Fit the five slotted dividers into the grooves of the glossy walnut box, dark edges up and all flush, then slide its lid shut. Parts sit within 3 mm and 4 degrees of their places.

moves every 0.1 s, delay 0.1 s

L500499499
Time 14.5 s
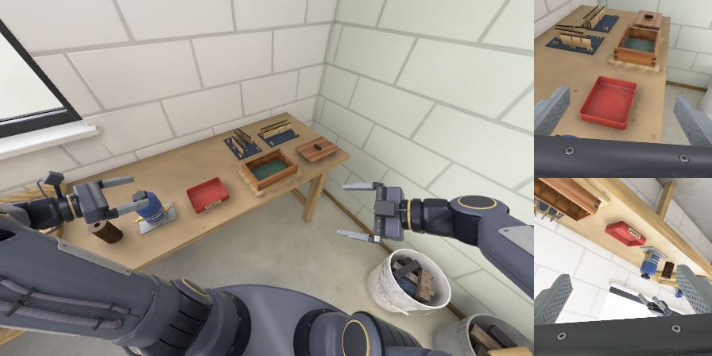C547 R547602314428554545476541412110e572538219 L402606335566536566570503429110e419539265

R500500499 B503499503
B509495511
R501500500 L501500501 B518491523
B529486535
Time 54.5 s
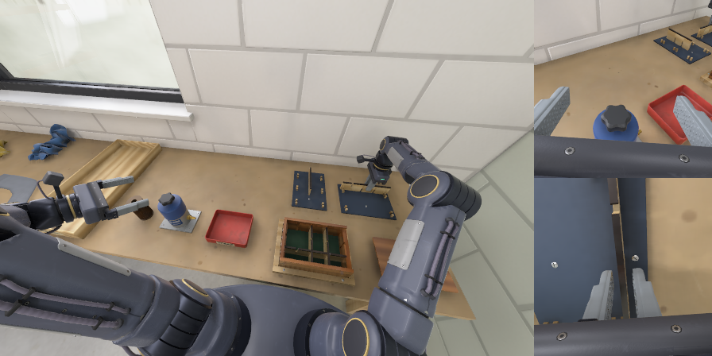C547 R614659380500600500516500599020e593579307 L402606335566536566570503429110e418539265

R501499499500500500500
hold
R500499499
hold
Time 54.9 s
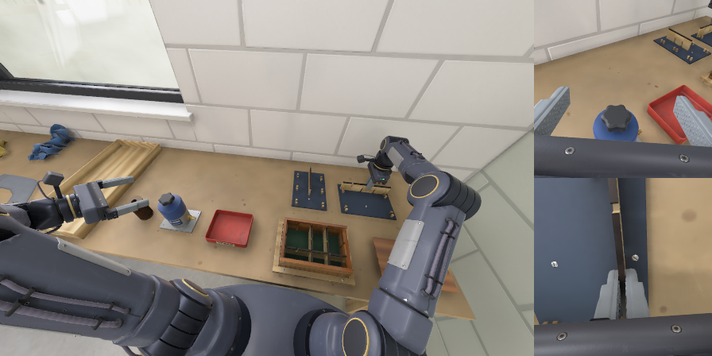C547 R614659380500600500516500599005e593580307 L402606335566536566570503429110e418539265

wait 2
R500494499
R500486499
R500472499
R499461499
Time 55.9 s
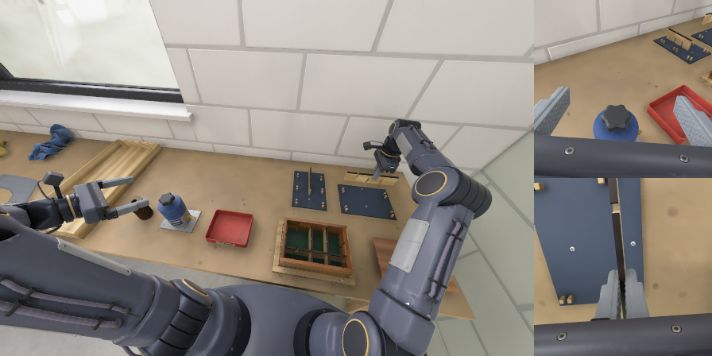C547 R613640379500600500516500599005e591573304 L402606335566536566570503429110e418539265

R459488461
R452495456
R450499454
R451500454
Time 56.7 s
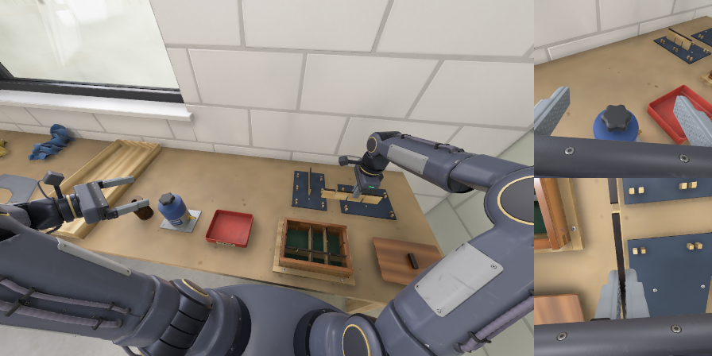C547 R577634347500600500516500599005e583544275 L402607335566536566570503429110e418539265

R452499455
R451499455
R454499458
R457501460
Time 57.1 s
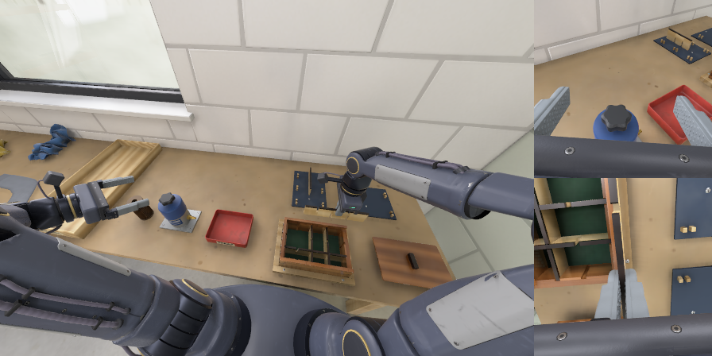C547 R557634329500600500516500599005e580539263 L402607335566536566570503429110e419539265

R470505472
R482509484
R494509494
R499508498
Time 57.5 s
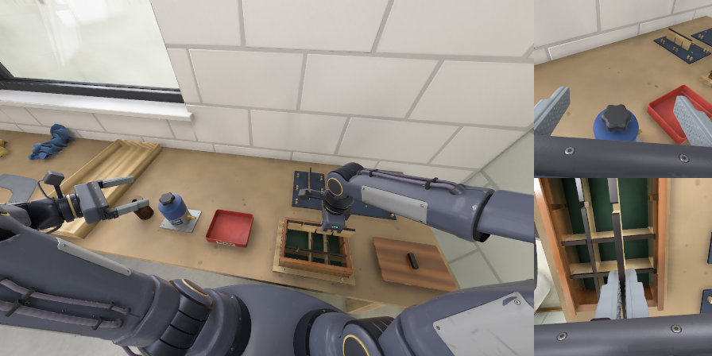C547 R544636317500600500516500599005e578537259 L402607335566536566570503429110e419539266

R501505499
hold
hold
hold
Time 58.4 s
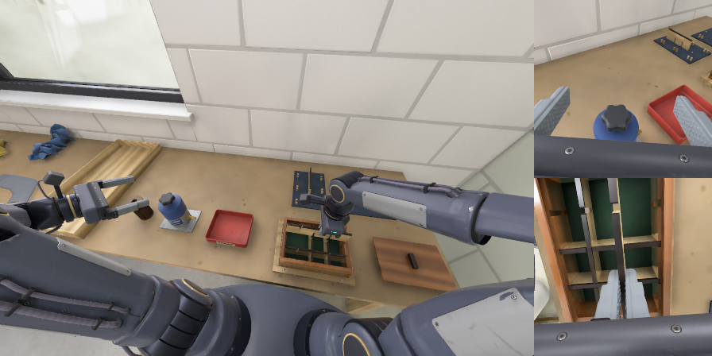C547 R543641316494600502516499599005e579538260 L402607335566536566570503429110e419539265

R501510499
R502508499500499499500
R503505499500499497500
R501504499500500496500
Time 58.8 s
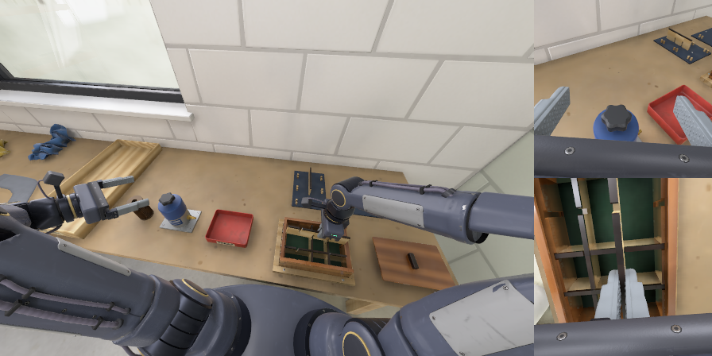C547 R544645316492600501517500599005e579538262 L402607335566536566570503429110e419539265

R501505499500501495500
R500509499499500496500
R499512499499500497500
R499516500
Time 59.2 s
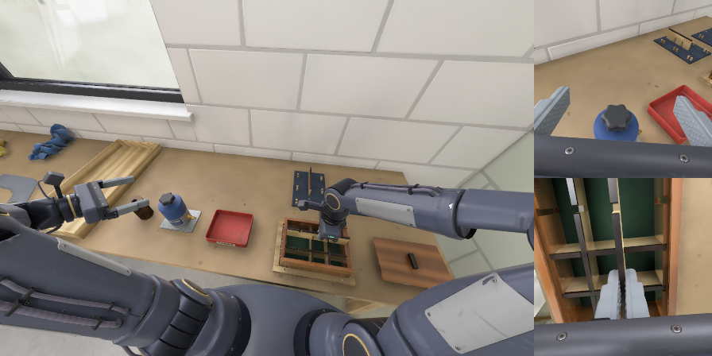C547 R544648316498600501517500599005e577539265 L402607335566536566570503429110e419539265

R500518499
R500518499
R500517499
R500513499
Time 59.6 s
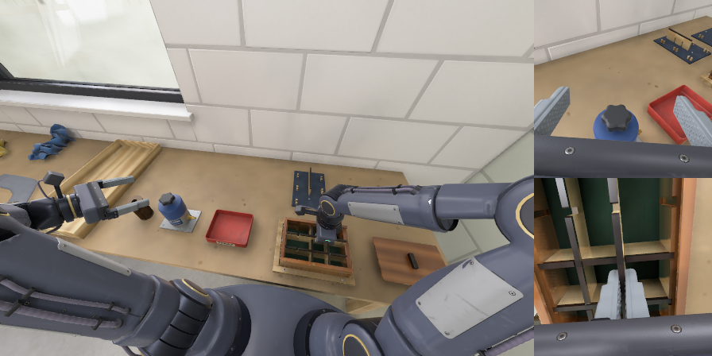C547 R543655316499600500517500599005e576540272 L402607335566536566570503429110e419539265

R500509499
hold
hold
R500501499500500500515
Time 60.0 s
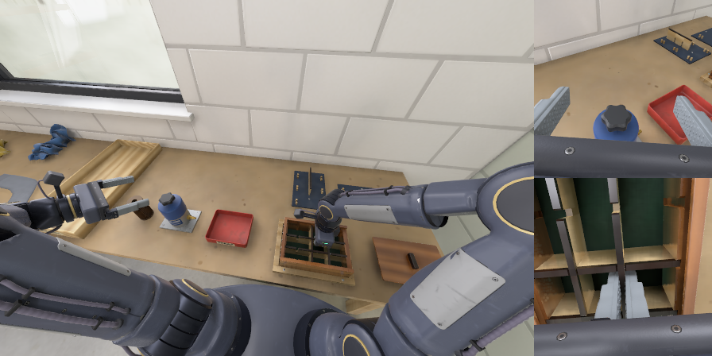C547 R543659316500600500517500599005e575541275 L402607335566536566570503429110e419539265

hold
hold
hold
R501498499
R501493499
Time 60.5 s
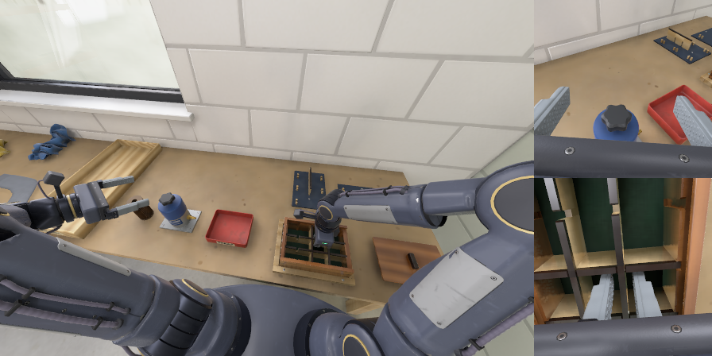C547 R543659316500600500517500599020e575542275 L402607335566536566570503429110e419539265

R501486499
R501473499
R501463501501501500500
R501465509504505500500
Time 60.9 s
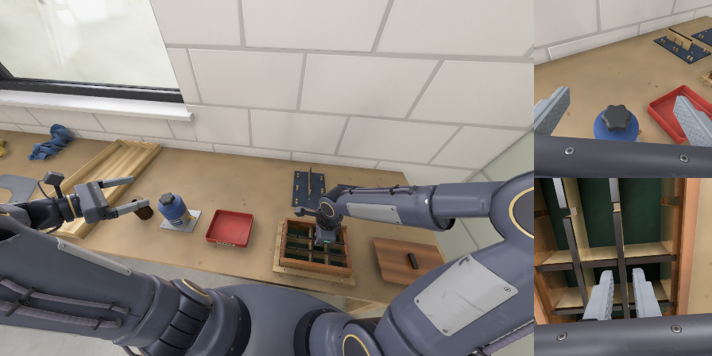C547 R543653316500600500517500599020e576540270 L402607335566536566570503429110e419539265

R502473520507512500500
R503486537514521503500
R504494553521529505500
R505498562523534509500
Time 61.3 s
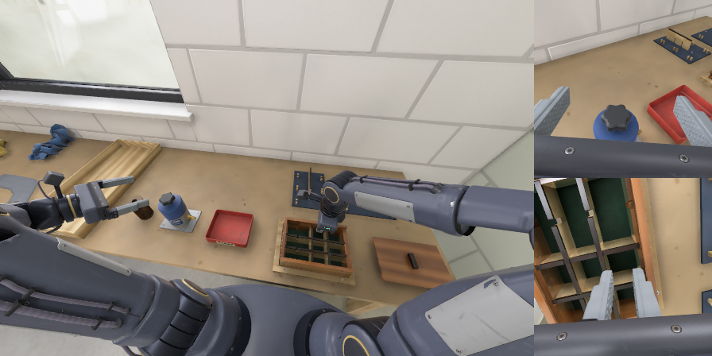C547 R544642325499599511533490594020e577538264 L402607335566536566570503429110e419539265

R505498567521538512500
R506498568514539514500
R507499568507539515500
R508500568503539514500
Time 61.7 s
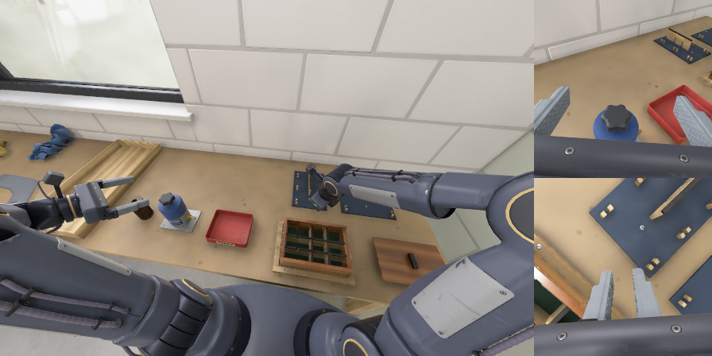C547 R546641355499592539581478554020e571541277 L402607335565536566570503429110e419539265

R508502566500539512500
R507507565502539511500
R507513560504536510500
R505513542505525507500
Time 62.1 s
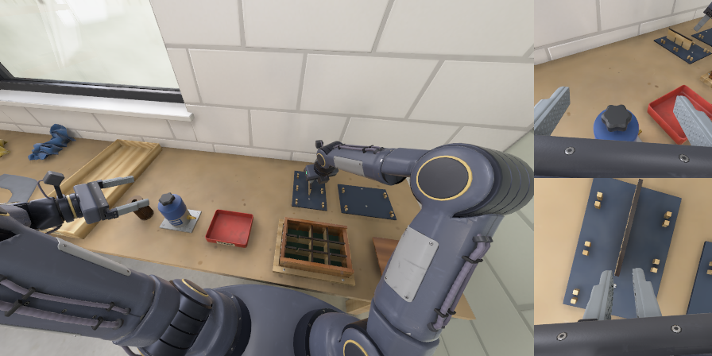C547 R549643379504592539599492509020e564548291 L402607335565536566570503429110e419539265

R504510525504515505500
R502505510503506502500
hold
hold
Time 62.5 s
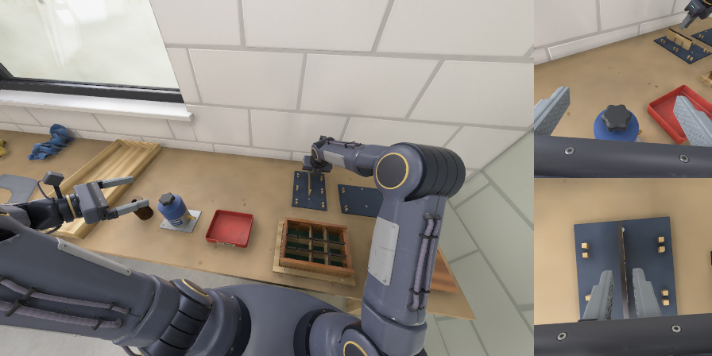C547 R550647391507590542599500484020e559554300 L402607335566536566570503429110e419539265

hold
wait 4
R502499498
hold
hold
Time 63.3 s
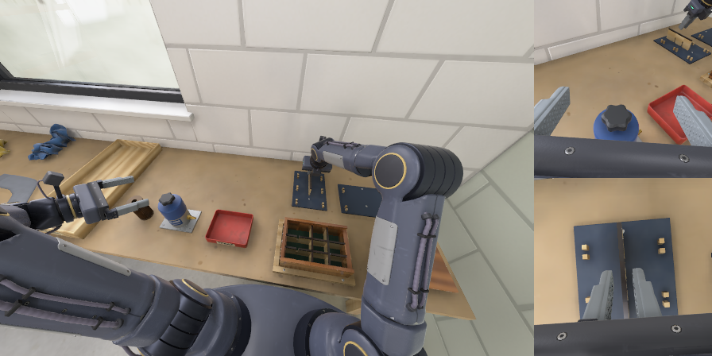C547 R551647391507590543599500484020e559554300 L402607335566536566570503429110e419539265

hold
R500505499
R500510499500501501500
R500515499
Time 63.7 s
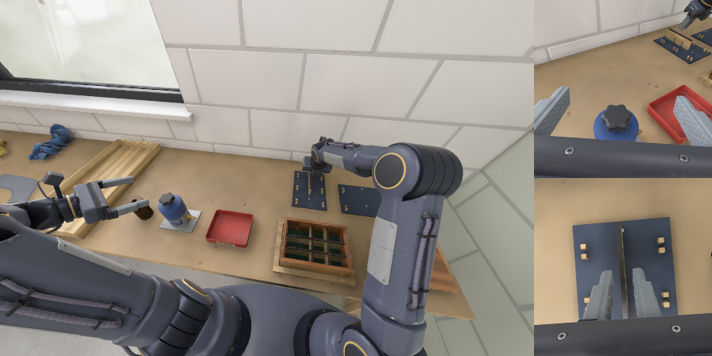C547 R550648391507590542599500484020e559554300 L402607335566536566570503429110e419539265

R500517500
R500519499
R501518499
R501514499
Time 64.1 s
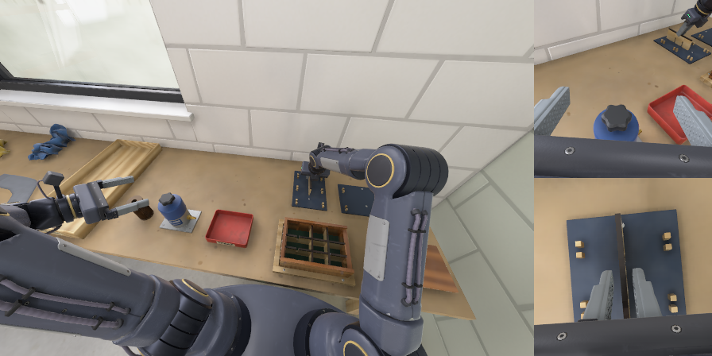C547 R550656391507590542599500483020e558557303 L402607335566536566570503429110e419539265

R501510499
R501504499
hold
hold
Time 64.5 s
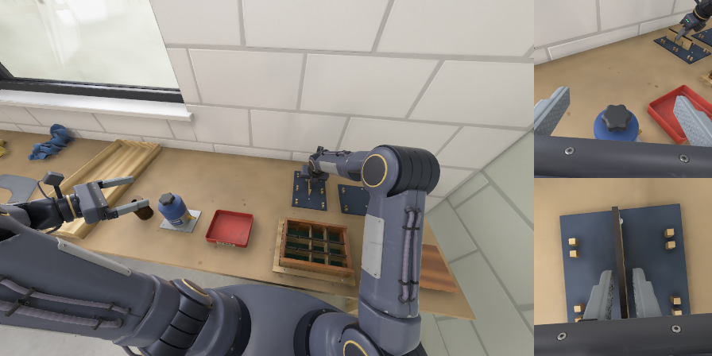C547 R550659392507590542599500483020e557559305 L402607335566536566570503429110e419539265

R500499499500500500480
hold
hold
hold
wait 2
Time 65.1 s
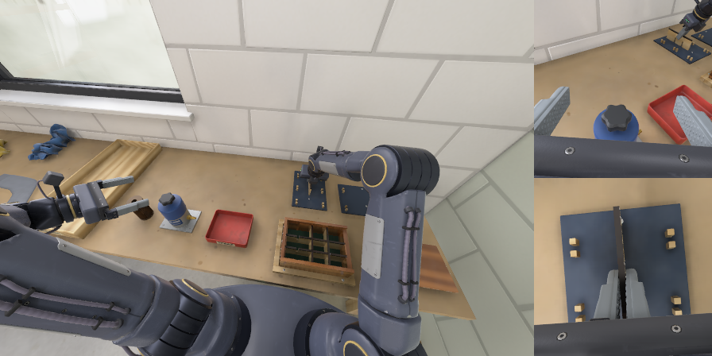C547 R550659392507590542599500483005e557559305 L402607335566536566570503429110e419539265

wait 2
R501494499
R501487499
R501473499
R501461498
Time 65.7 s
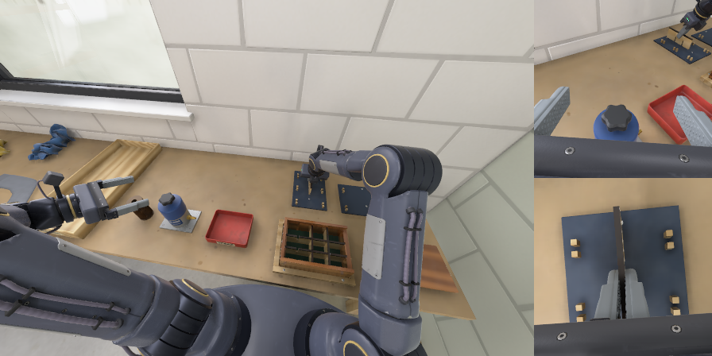C547 R550657392507590542599500483005e557558304 L402607335566536566570503429110e419539265

R500454496
R498455492
R493464477
R488476461
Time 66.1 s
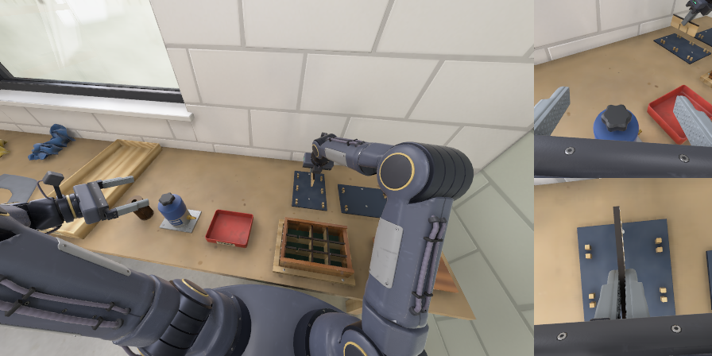C547 R550640390507590543599500483005e559551297 L402607335566536566570503429110e419539265

R484488447
R482496440
R481499437
R481500435
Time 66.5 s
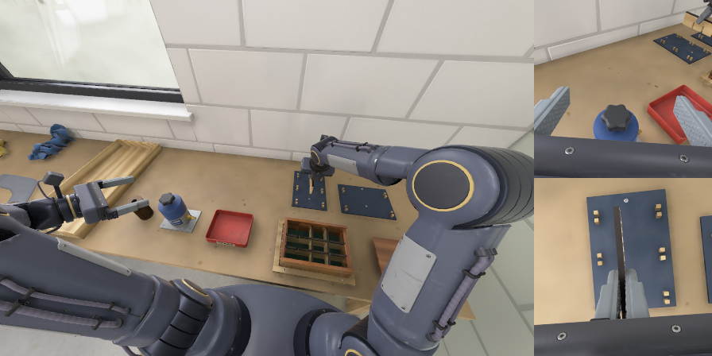C547 R544634371507590543599500483005e559541281 L402607335566536566570503429110e419539265

R481500436
R481500436
R480500435
R481500437
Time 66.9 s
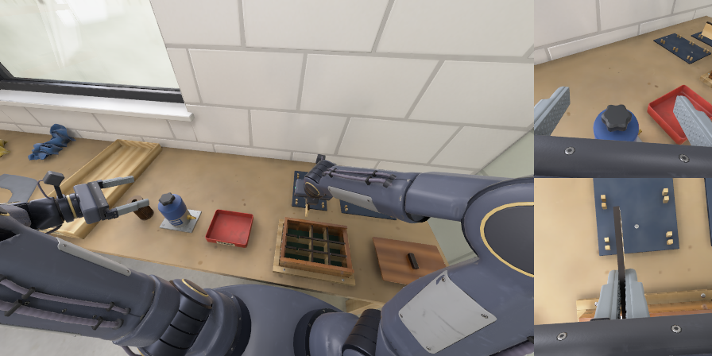C547 R535634345507590543599501483005e560534264 L402607335566536566570503429110e419539265

R482500440
R484501446
R488506460
R494510477
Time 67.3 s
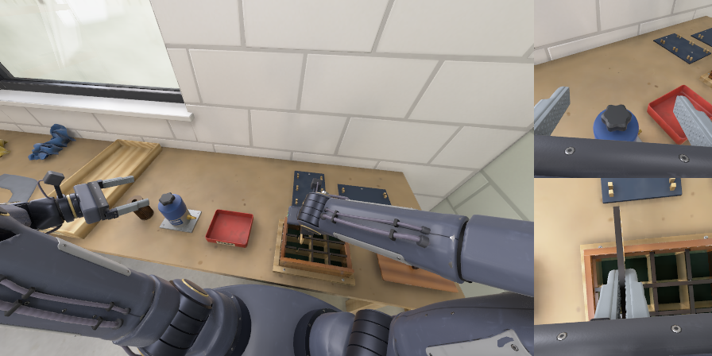C547 R527634319507590543599501483005e566533249 L402607335566536566570503429110e419539266

R498511491
R499509497
hold
hold
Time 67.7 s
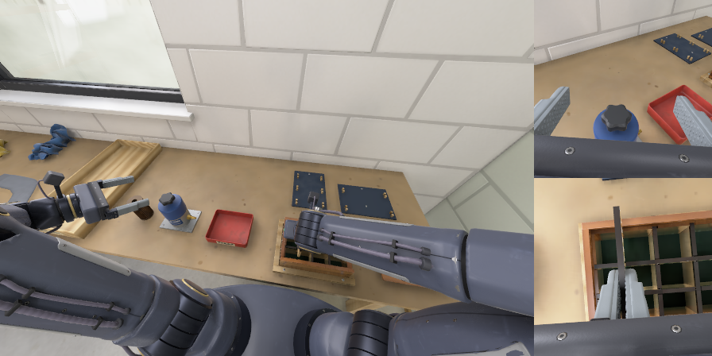C547 R526638315507590542599500483005e564533251 L402607335566536566570503429110e419539265

hold
R501504500496500501500
R501508500492500501500
R501511501492500501500
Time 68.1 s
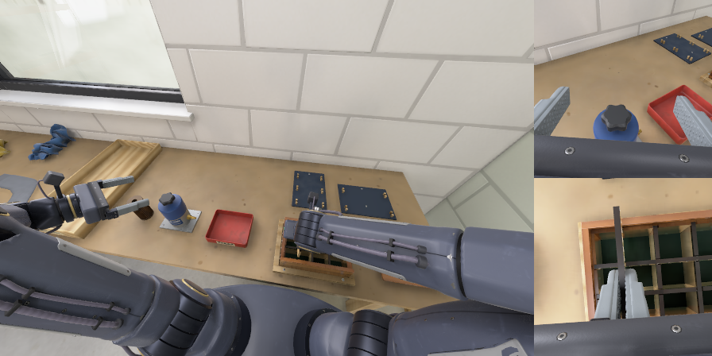C547 R526639315507591541599500483005e563533251 L402607335566536566570503429110e419539266

R501511501494500501500
R501511500496500501500
R501510500
R501508500501500500500
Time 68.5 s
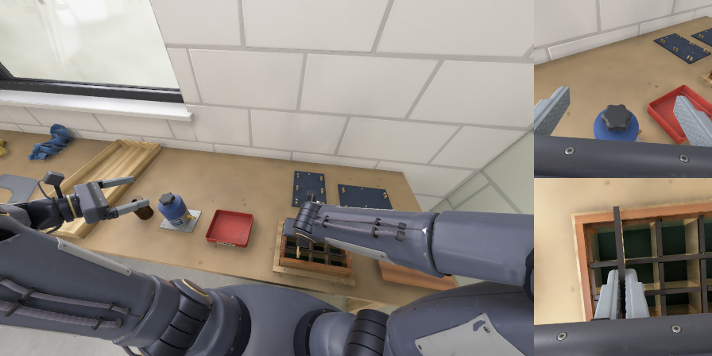C547 R526644316505595532599500483005e560533256 L402607335566536566570503429110e419539265

R501505500504500499500
R501505500506500499500
R501506500507500499500
R501508499507500499500
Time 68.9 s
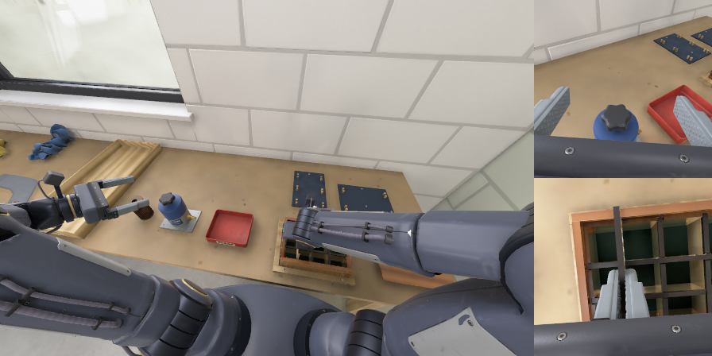C547 R526647316506593536599500483005e557533257 L402607335566536566570503429110e419539266

R500512499506500499500
R500516499
R501519499
R501519499
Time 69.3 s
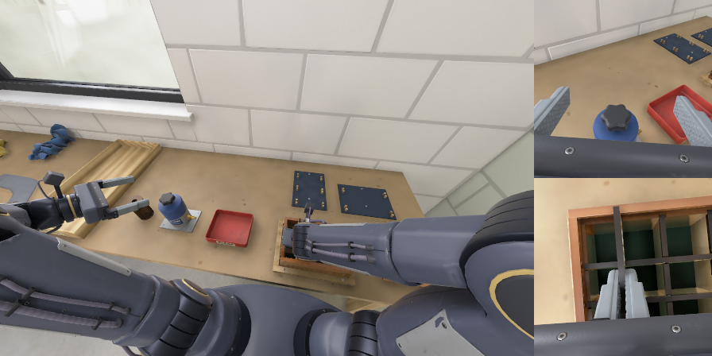C547 R526651316508590543599500483005e548533258 L402607335566536566570503429110e419539266

R501518499
R501514499
R501509499
hold
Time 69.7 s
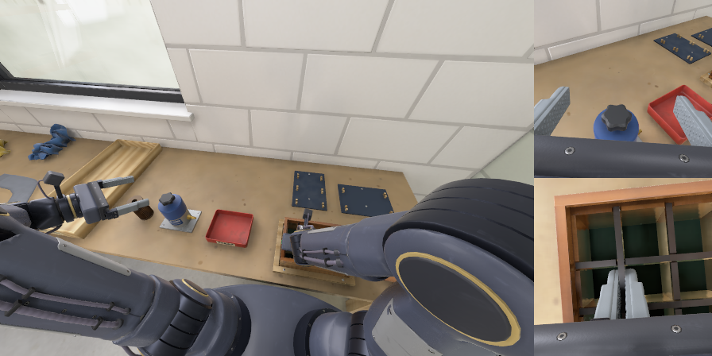C547 R526659315508590542599500483005e535535261 L402607335566536566570503429110e419539265

hold
hold
hold
R501502499500500500515
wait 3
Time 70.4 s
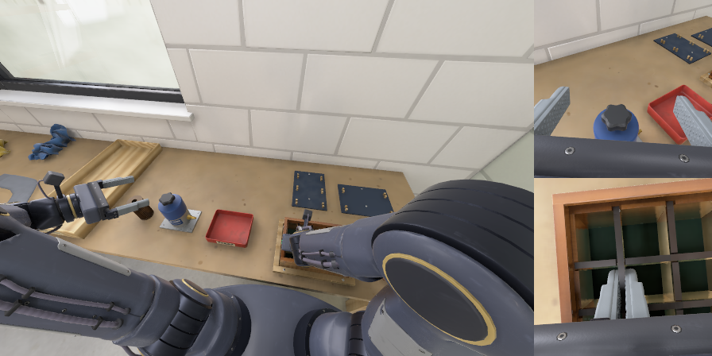C547 R526659315508590543599500483005e535535261 L402607335566536566570503429110e419539266

hold
hold
R500497500
R500492500
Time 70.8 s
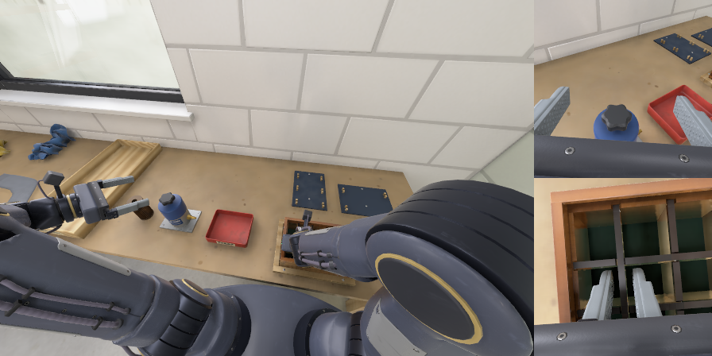C547 R526660315508590543599500483020e534535261 L402606335566536566570503429110e419539265

R501481500
R501467500
R504461498
R509465496499500501500
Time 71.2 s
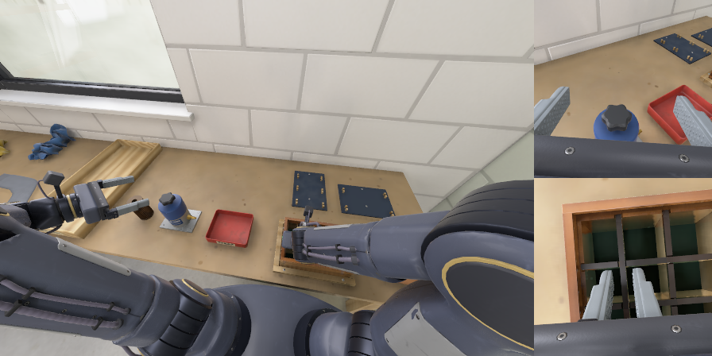C547 R526652316508590543599500483020e547533258 L402607335566536566570503429110e419539265

R522475495498499502516
R540487493496499503500
R555497489493499503500
R562501487490500502500
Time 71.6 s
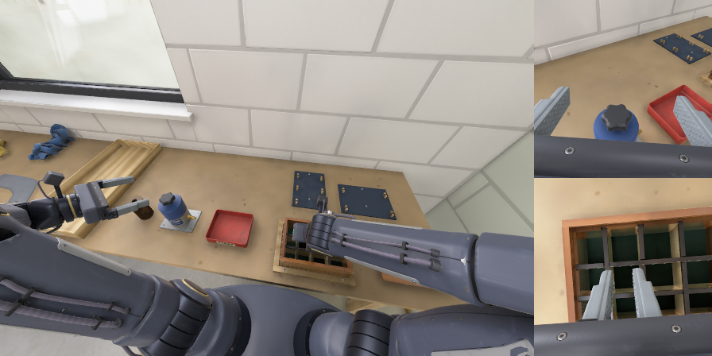C547 R534641314505592540599502484020e569534248 L402607335566536566570503429110e419539265

R564501486489500500500
R567501487490500497500
R566501488494500494500
R568500489499501492500
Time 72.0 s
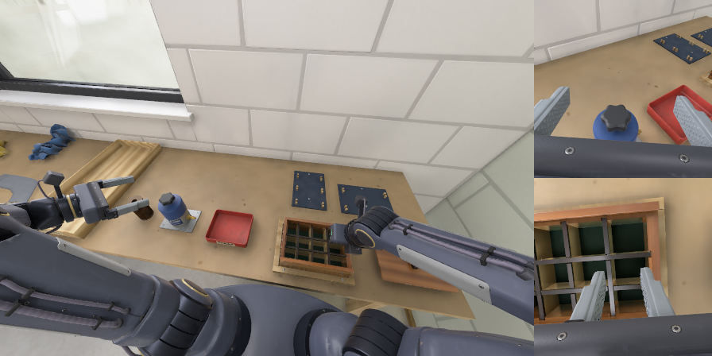C547 R560642309503596527599501484036e583538235 L402606335566536566570503429110e418539266

R568499490503501491500e514513468
R568499491507501491500e512515465
R568499491508500494500e509515466
R567500491507499499500e509516470
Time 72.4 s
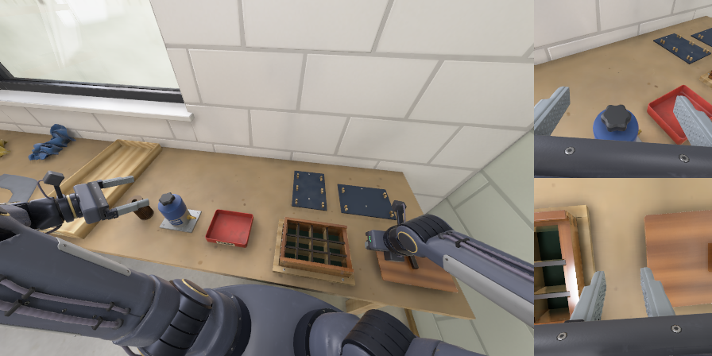C547 R587642304513595529598492483036e588544222 L402606335566536566570503429110e418539266

R565504492506499503500e515519477
R561512493505499506500e524524483
R549515494504498505500
R533513496502499503500
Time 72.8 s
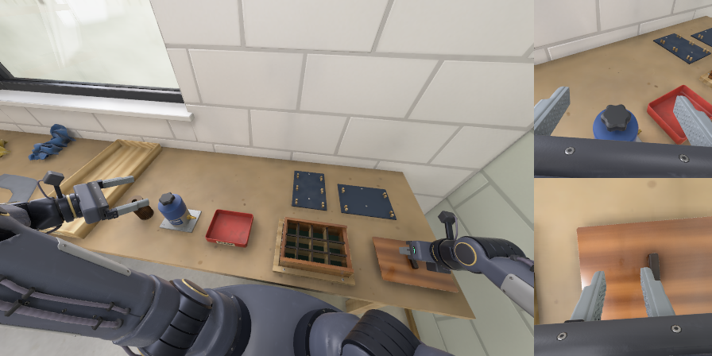C547 R613644301509592538599497484036e595552211 L402606335566536566570503429110e418539266

R516507498
hold
R501500500
hold
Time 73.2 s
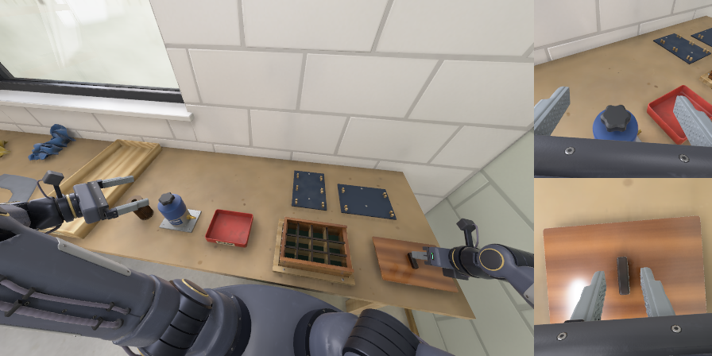C547 R622648299506592540599501485036e600557210 L402606335566536566570503429110e418539266

hold
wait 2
R499500501
hold
hold
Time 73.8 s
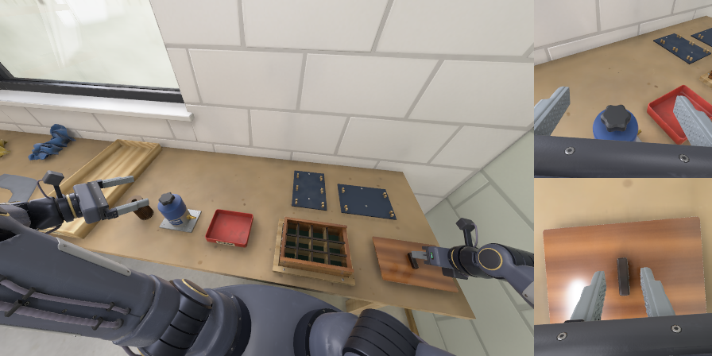C547 R621648300506592540599500484036e600556210 L402606335566536566570503429110e418539266

hold
R500504499501500500500
R500508499
R499514500
R500517500
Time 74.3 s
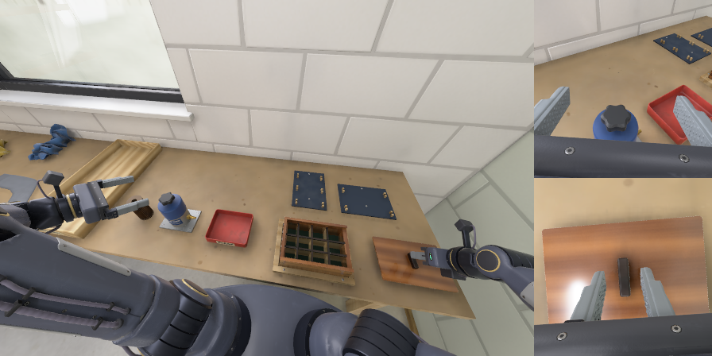C547 R621649300506591540599500484036e601557211 L402606335566536566570503429110e418539266

R500518500500501500500
R500516499
R499512499
R500509499
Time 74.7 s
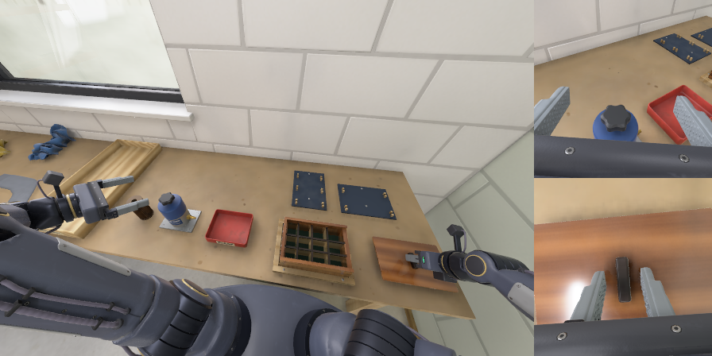C547 R621657300506591540599500484036e603557215 L402606335566536566570503429110e418539266

R500504500
hold
hold
R500500500500500500464
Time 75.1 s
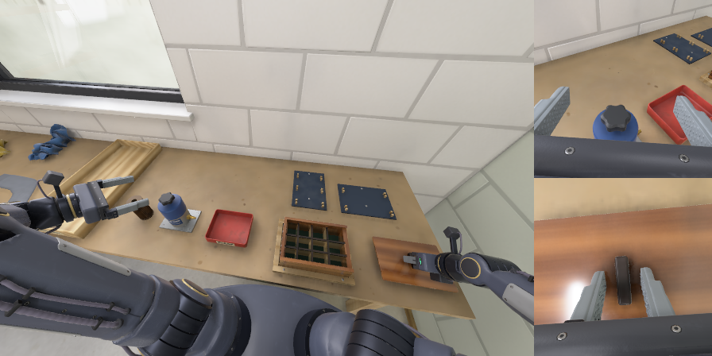C547 R621659300506591540599500484036e605557216 L402606335566536566570503429110e418539266

hold
hold
hold
hold
hold
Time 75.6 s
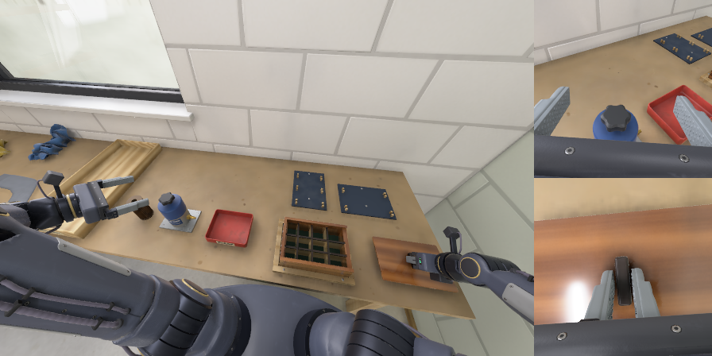C547 R621659300506591540599500484014e605557216 L402606335566536566570503429110e418539266

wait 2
R500494499
R499487499
R494480500500499500500
R487476502
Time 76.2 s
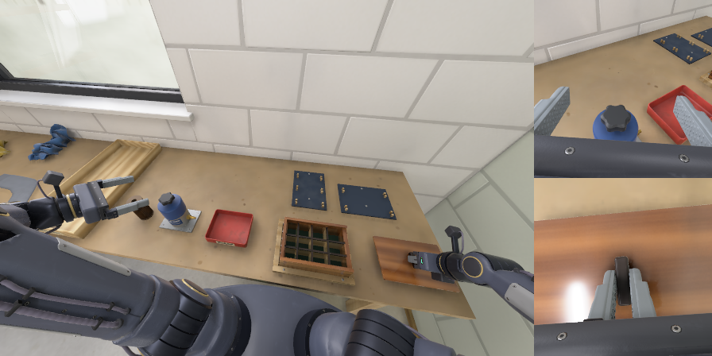C547 R621656300506591540599500484013e602556214 L402606335566536566570503429110e418539265

R475482504500498500500
R464491505500497500500
R458498506501497500500
R460500506501497500500e488486512
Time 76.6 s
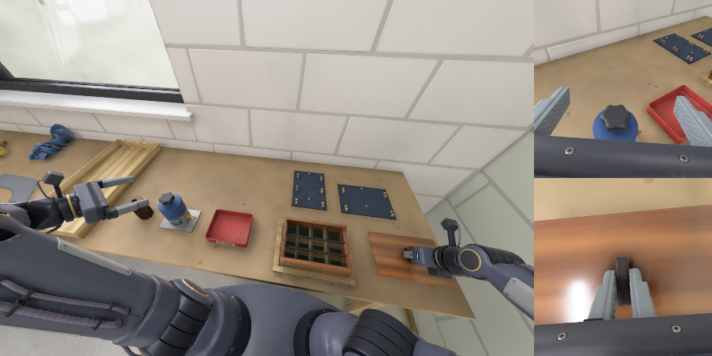C547 R612650301506591540599500486013e597552215 L402606335565536566570503429110e418539266

R470500504e493491510
R483499502e497496505
R493499501e499499501
Re500501500
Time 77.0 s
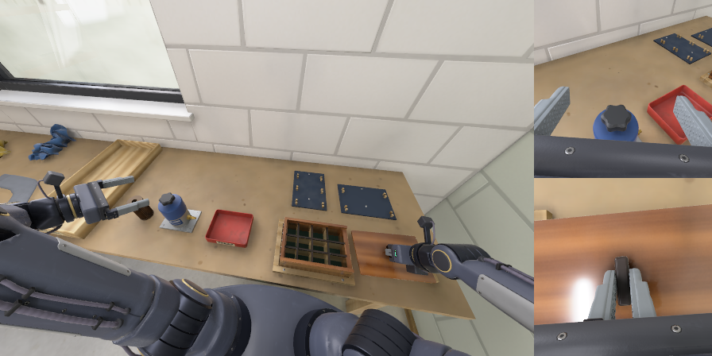C547 R599650303505591541599500489013e593547219 L402607335566536566570503429110e418539266

R500499500500499500500
hold
hold
R496500501
